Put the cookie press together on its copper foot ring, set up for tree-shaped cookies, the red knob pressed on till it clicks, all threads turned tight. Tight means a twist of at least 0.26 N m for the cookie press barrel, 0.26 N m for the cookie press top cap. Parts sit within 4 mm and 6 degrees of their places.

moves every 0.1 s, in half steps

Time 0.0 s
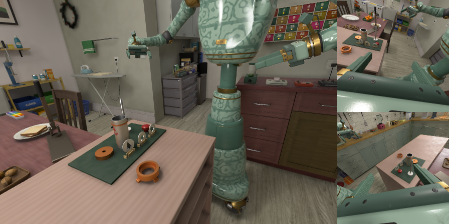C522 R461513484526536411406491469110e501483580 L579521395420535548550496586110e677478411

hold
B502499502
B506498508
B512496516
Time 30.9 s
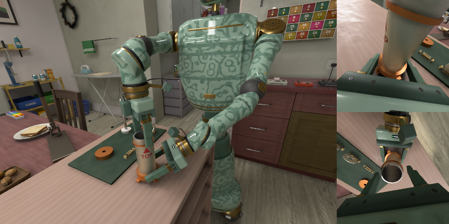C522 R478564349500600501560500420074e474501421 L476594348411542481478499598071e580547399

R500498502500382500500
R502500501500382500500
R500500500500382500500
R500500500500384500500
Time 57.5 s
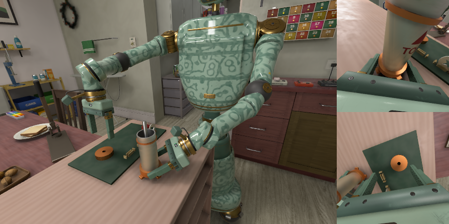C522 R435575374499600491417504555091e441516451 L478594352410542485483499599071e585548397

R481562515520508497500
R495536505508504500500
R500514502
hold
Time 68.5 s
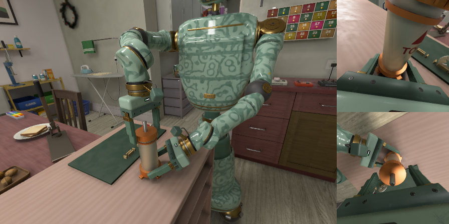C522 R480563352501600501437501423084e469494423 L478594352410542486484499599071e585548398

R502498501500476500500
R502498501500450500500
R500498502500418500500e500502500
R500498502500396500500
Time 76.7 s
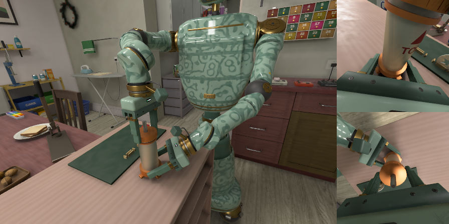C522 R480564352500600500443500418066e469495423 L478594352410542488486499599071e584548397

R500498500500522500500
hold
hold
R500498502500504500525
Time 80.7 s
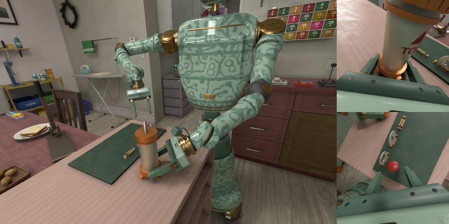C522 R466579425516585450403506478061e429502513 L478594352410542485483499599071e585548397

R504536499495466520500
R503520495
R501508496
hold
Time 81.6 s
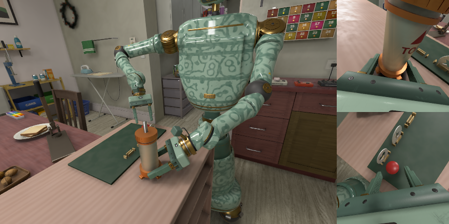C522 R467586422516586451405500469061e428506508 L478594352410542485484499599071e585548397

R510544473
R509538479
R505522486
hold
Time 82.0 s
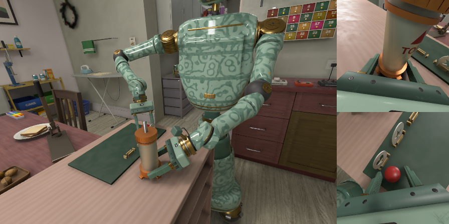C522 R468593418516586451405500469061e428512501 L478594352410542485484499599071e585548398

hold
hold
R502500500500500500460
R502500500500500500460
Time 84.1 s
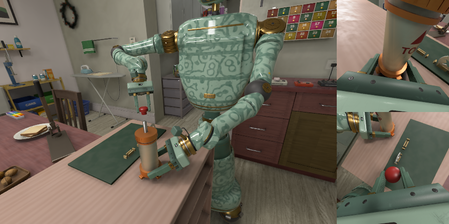C522 R471564407510586450402500481039e427506496 L478594352410542485484499599071e584548398

R523418403500518500500
R524426393500518500500e512486379
R525440388498516500500e522482379
R525450388498516500500
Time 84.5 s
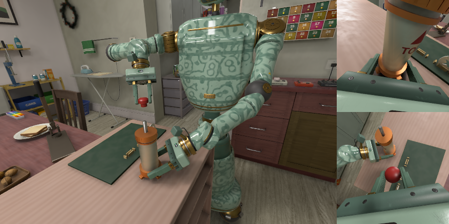C522 R475549385504586449400500493039e429504471 L478594352410542485483499599071e585548397

R521470406498514500500
R516484426498510500500
R509494454
R503498479
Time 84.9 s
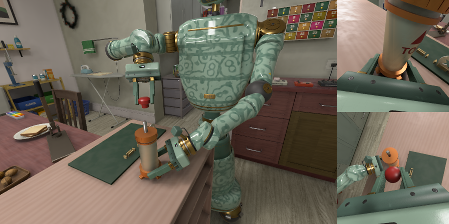C522 R479545369500586449400500501039e435502456 L478594351410542485484499599071e585548397

hold
hold
R500502500
hold
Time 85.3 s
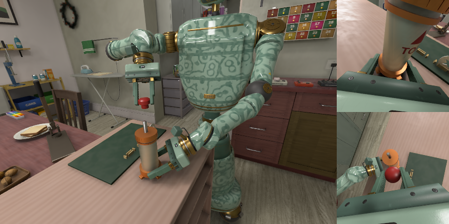C522 R479545368500586448400500500039e436502455 L478594351410542485484499599071e585548397

hold
hold
R501498489
R502498475
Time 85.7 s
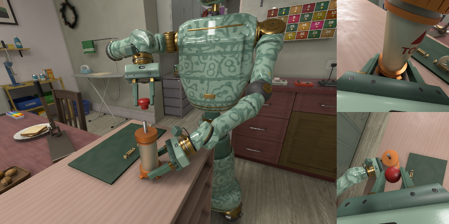C522 R479545367500586448400500500039e436503455 L478594352410542485483499599071e585548397

R505500449
R507500430
R509502430
R506506443
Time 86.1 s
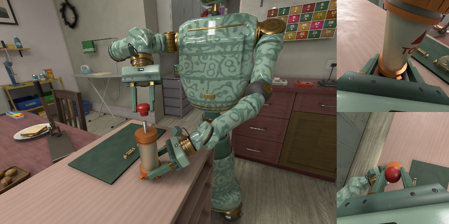C522 R480545353500586449400500500039e442503445 L478594351410542485484499599071e585548397

R502514467
R501520487
R502522500
R500520502
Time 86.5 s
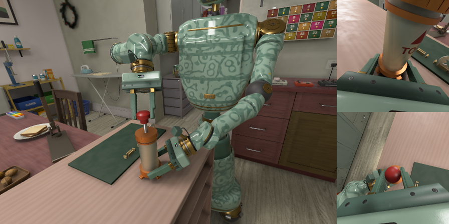C522 R480550350500586448400500500039e445506442 L478594351410542485483499599071e585548397

R500516502
R500512502
hold
hold
hold
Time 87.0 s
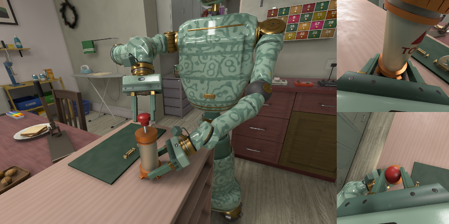C522 R480551351500585448400500500039e445507443 L478594352410542485483499599071e585548397

hold
R500506500
R500512500
R500518500
R500522498
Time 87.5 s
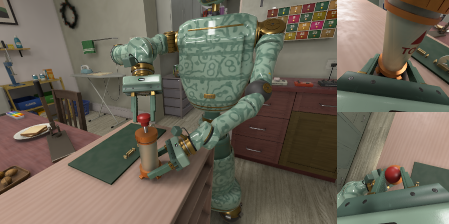C522 R480551351500585448400500500039e445507443 L478594352410542485484500599071e585548397

R500526498
hold
hold
hold
R500516498 L500498502502500500531
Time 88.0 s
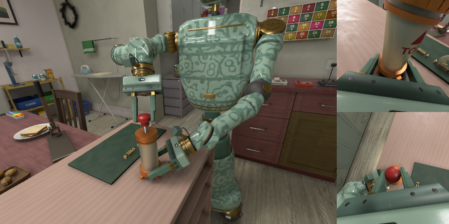C522 R480551351500585447400500500039e445507443 L478594352410542485484500599071e584548397

R500506500 L502496501
R500496500 L513492503
R500488500 L528484503
R500480500 L548462508501500504500e581504471
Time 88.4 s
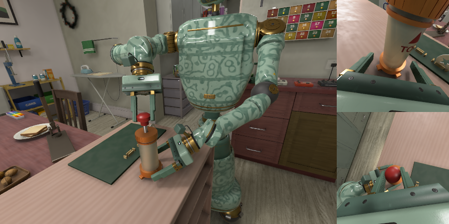C522 R480550350500586448400500500039e445507443 L482591352410542485483499599102e590549395

R502476501 L568440514500500508500e606504471
R502480501 L576418515497500513500e614506479
R500488502 L572404516496500517500e605508492
R499492502 L559408514497502519500e584506499
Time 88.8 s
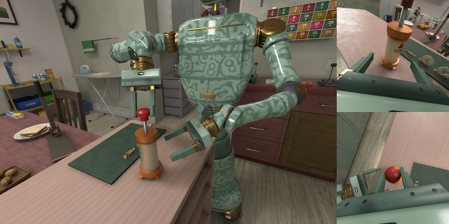C522 R480547350500586448400500500039e445505442 L497574354407533484483500599102e612551391

L546426511498502517500e563502502
L529450507499500511500e537500501
L517470504498500507500e521498501
hold
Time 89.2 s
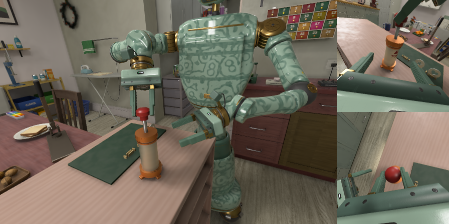C522 R480547351500585448400500500039e445504443 L502565355405526484483500599102e621551391

hold
hold
hold
R502510501
R502520501
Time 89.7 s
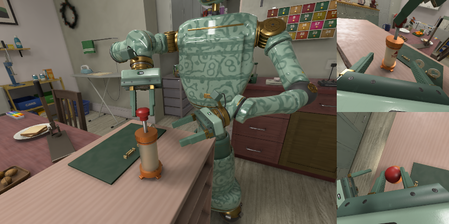C522 R480547351500586448400500500039e445505443 L502565355405526484483500599102e622551391

R500522500
R500516500500500498527
R500508502
R500500502500500500500
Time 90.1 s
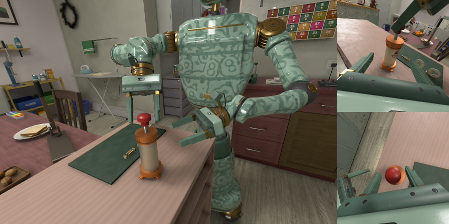C522 R480551350500585448400501500066e445507443 L502565355405526484483500599102e622551391

R500498502
R500496502
R500488508
R500470516
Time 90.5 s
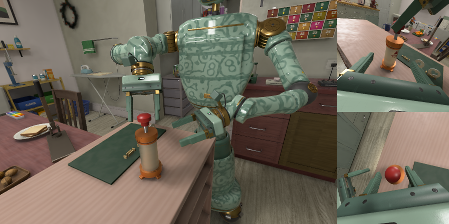C522 R480550351500586448400500500066e445506443 L502565355405526484483500599102e622551391

R500444531
R500424541
R501418543
R502428539
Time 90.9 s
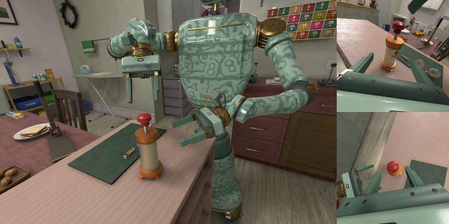C522 R480537358500585448400500500066e441499447 L502565356405526484483500599102e622551391

R501450527
R500470516
hold
hold
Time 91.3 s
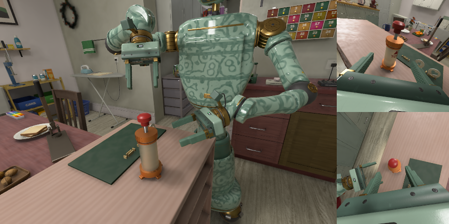C522 R480529362500585448400500500066e439495449 L502565355405526484483500599102e622551391

hold
hold
hold
hold
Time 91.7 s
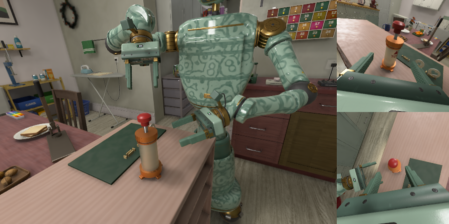C522 R480529362500586448400500500066e439495449 L502565355405526484483500599102e622551391

hold
hold
hold
hold
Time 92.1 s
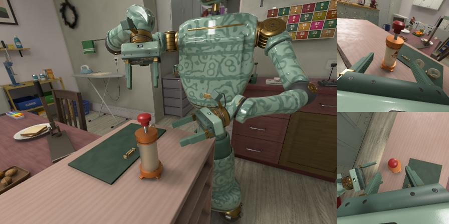C522 R480529362500586448400500500066e439495449 L502565355405526484483500599102e622551391

done
